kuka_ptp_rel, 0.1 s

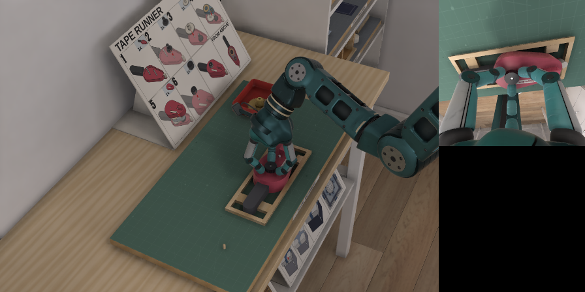R joints 5 16 86 38 -88 112, 497 31 73, 0 0 -100, -39 -92 0, 29, tips 0 -23 152, 19 11 152, -20 12 152. Torso joints 766. Camera -172 821 1098, 53 -50 -68, -71 -70 -3

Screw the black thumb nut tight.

PTP_REL {A1 -0.09, A2 2.56, A3 -4.06, A4 0.38, A5 -5.95, A6 -9.50}
GRIP(25.3)
SET_thumb({thumb_x 0.0, thumb_y 2.0, thumb_z 0.5})
SET_index({index_x -1.6, index_y -1.4, index_z 1.0})
SET_middle({middle_x 1.6, middle_y -1.8, middle_z 0.9})
